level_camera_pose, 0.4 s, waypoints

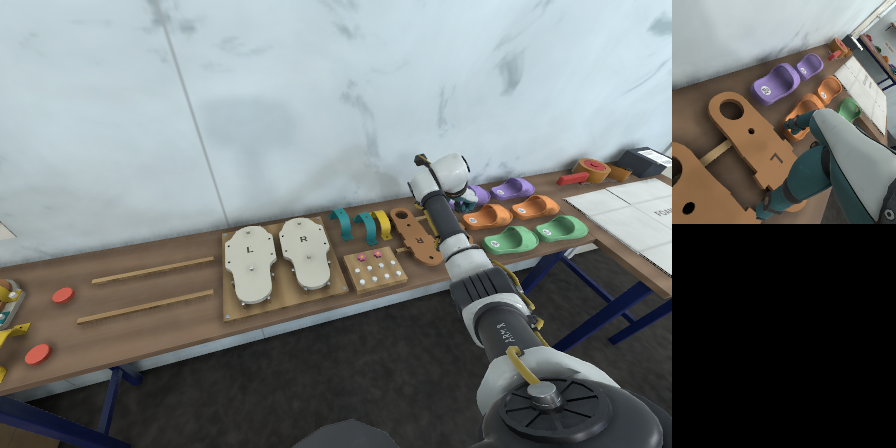R 351 550 630, -1 100 0, 81 1 58, 96, tips 15 -13 123, 23 106 124, 6 106 125, -10 40 66, -22 39 60. Base. Head -30 40. Camera 614, 2 69 72, 100 -3 0
R588638407499600500581501558096t500500500i500500500m500500500r500500500l500500500 B500500500 E500500

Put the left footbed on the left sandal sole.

R593640407500600500594500534096r501500500 E501500
